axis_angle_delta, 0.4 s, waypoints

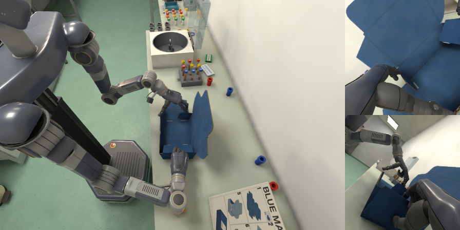R 491 -116 58, 2 67 -74, 2 74 67, 22, tips 15 20 124, 15 72 125, 6 42 74, -10 40 66, -22 39 59. L 485 138 75, 14 -3 -99, -97 20 -14, 96, tips 81 28 94, 21 -110 123, 4 -97 122, -10 -41 66, -21 -39 60. Base. Camera 487 -425 838, -2 57 -82, 100 3 0

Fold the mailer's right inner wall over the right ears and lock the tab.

right position: 0.0 0.0 0.1; rotation: -0.71 0.70 0.09 0.4; gripper: 1.8; thumb: 0.0 0.0 0.0; index: 0.1 -0.7 -0.1; middle: -0.1 0.0 0.2; ring: 0.0 0.0 0.0; little: 0.0 0.0 0.0
left position: -1.0 0.0 -0.5; rotation: -0.63 -0.77 0.10 0.5; gripper: 9.6; index: 0.1 0.3 0.1; middle: 0.0 -0.3 0.2; ring: 0.0 0.0 0.0; little: 0.0 0.0 0.0
base: 0.0 0.0 0.0
